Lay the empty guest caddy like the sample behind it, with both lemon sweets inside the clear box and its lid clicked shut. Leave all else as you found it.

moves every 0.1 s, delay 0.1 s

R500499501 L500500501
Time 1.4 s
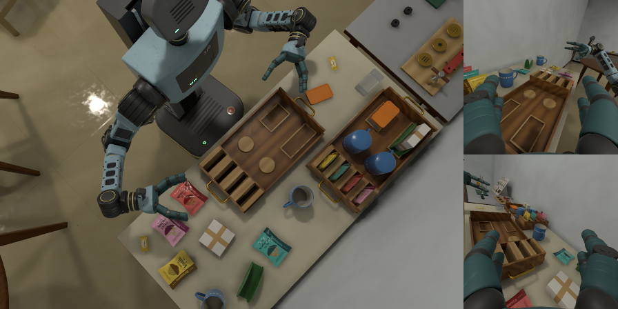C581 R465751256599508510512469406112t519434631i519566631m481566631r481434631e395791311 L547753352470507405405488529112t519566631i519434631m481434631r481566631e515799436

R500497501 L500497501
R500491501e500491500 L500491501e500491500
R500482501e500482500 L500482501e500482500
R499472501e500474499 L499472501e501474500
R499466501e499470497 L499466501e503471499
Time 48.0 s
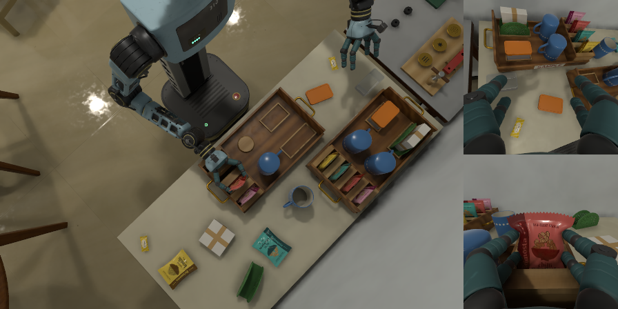C581 R507784270570511429429500430060t519462631i519538631m481539631r481461631e405775352 L612754373522571433417477449094t519555631i519445631m481445631r481555631e562757461

Rt500479499i500521499m500520499r500480499
Rt499473498i500527498m500526498r500474498
Rt500485499i500517499m500517499r500482499
Rt500497500i500506500m500506500r500494500
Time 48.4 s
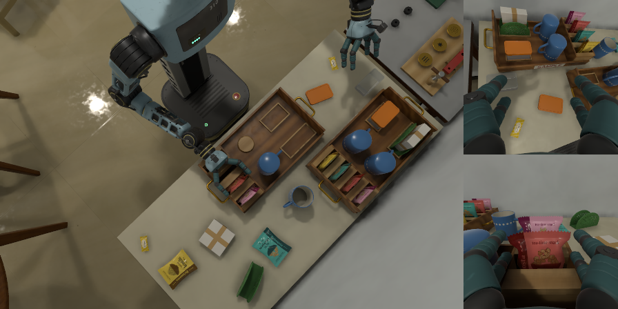C581 R507784270570511429429501430106t518438630i519560631m481560630r481440630e405775352 L612754373522571433417477449094t519555631i519445631m481445631r481555631e562757461

Ri500499501m500499501
Rr500503501
hold
Ri500499500r500501500
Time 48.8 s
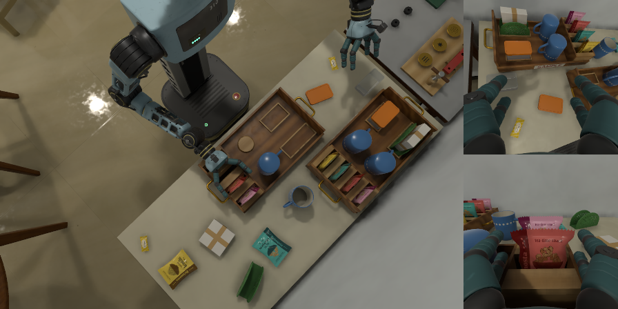C581 R507784270570511429429501430103t519440631i519559631m481559631r481441631e405775352 L612754373522571433417477449094t519555631i519445631m481445631r481555631e562757461

hold
R498498501
R493492506e491496500
R487484513e482492502
R481474519e472486502
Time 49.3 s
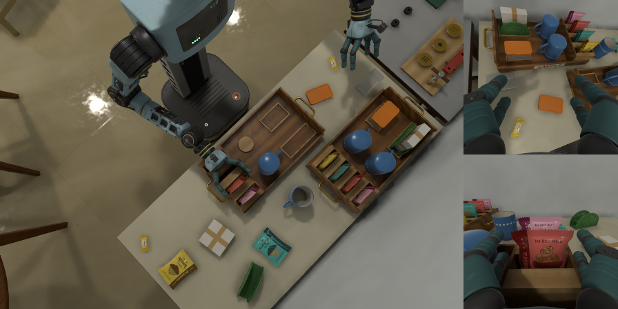C581 R506782271570511429429501430102t519440631i519559631m481559631r481441631e403774352 L612754373522571433417477449094t519555631i519445631m481445631r481555631e562757461

R478464520501500501500
R485455506506500504500
R495450489511500508500
R506455473515500512500
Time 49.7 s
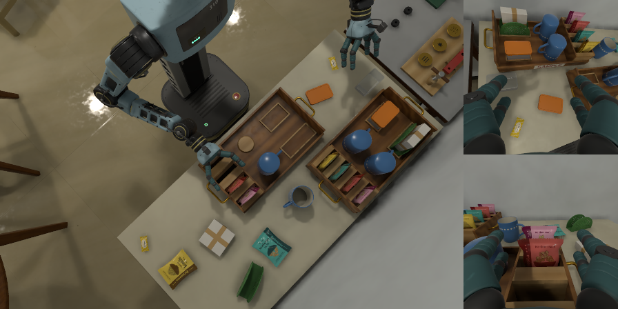C581 R500770274569516429428502430102t519440631i519559631m481559631r481441631e393768344 L611754373522571433417477449094t519555631i519445631m481445631r481555631e562757461

R510465464517500516500
R506476462516500520500e511458414
R499482463515500521500e513457429
R491487466514501522500e513460444
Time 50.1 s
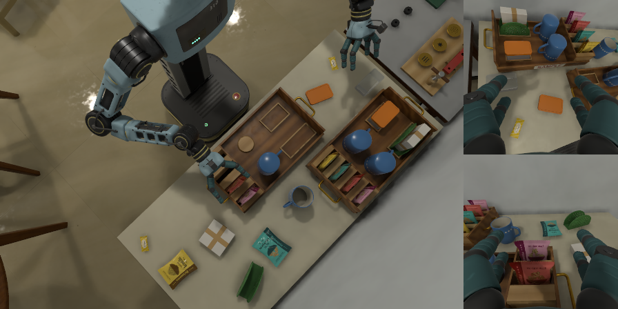C581 R503761261562543435428499431102t519440631i519559631m481559631r481441631e395756316 L612754373522571433417477449094t519555631i519445631m481445631r481555631e562757461

R487491468514502522500e515466456
R484494470514503522500
R482497471514504522500
R480498473514505522500
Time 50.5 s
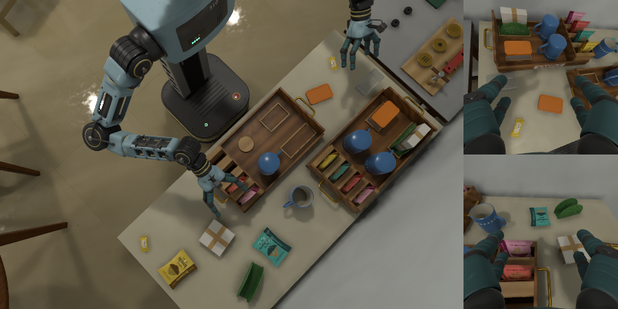C581 R499760253550562440427492432102t519440631i519559631m481559631r481441631e400747304 L611754373522571433417477449094t519555631i519445631m481445631r481555631e562757461

R478499473513506521500
R476501474514506520500
R474503475514507520500
R472504476516508519500
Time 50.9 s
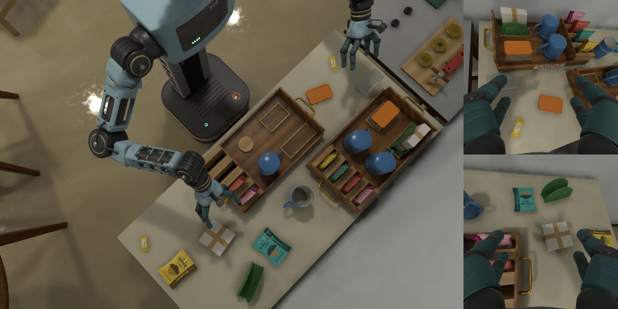C581 R491761243527581449425484435102t519440631i519559631m481559631r481441631e408743298 L611754373522571433417477449094t519555631i519445631m481445631r481555631e561757461

R470506476516509518500
R466508476517510516500
R462510477518510514500
R456514477519511512500
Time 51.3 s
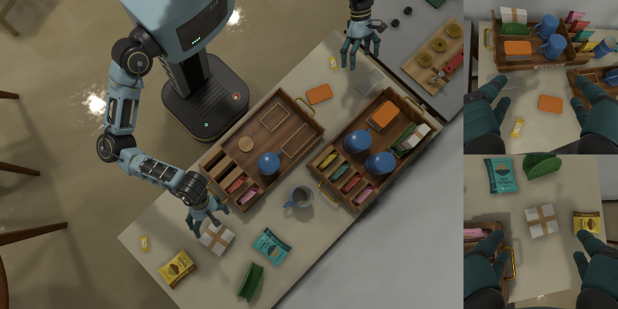C581 R482764236510591461422482439102t519440631i519559631m481559631r481441631e415741294 L612754373522571433417477449094t519555631i519445631m481445631r481555631e561757461

R451517478520511509500
R446521481520511506500
R444523484519511503500
R446523487517510501500
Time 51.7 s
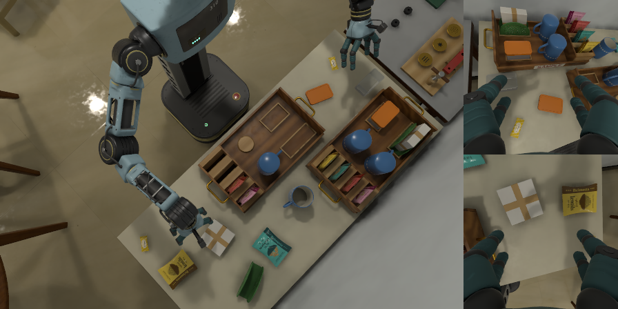C581 R466770230499598481417488445102t519440631i519559631m481559631r481441631e416738293 L611754373522571433417477449094t519555631i519445631m481445631r481555631e561757461

R449521489515509500500
R456518491513507498500
R464515493511505498500
R476510495507504498500
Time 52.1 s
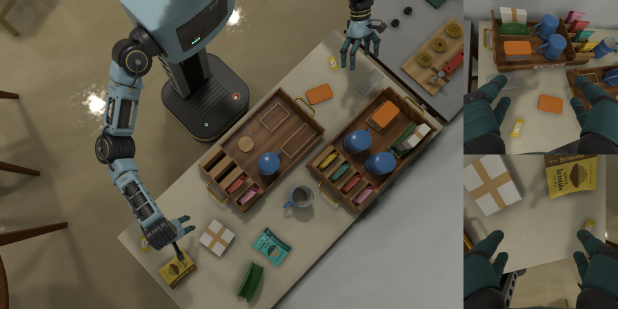C581 R451777226499600498412498452102t519440631i519559631m481559631r481441631e414737293 L611754373522571433417477449094t519555631i519445631m481445631r481555631e561757461

R486505498
hold
R498499501500500500500
hold
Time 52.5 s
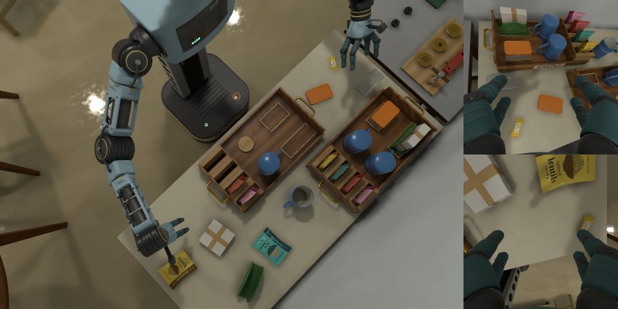C581 R449778226500600500412500453102t519440631i519559631m481559631r481441631e414736293 L611754373522571433417477449094t519555631i519445631m481445631r481555631e561757461

hold
B501500501
B506499509
B515497524
B525496541
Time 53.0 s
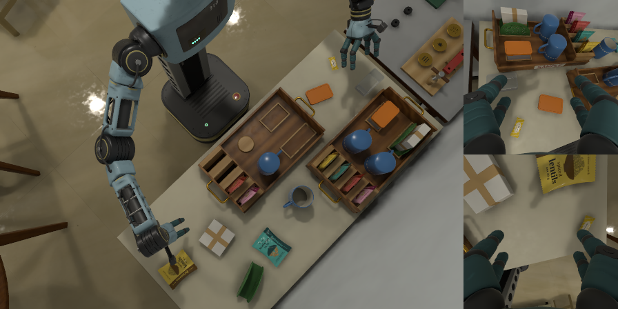C581 R455777224500600500413500450102t519440631i519559631m481559631r481441631e419736289 L613753376524570433419477446094t519555631i519445631m481445631r481555631e561757462

B535495555
B542494565
B545494570
B544494570
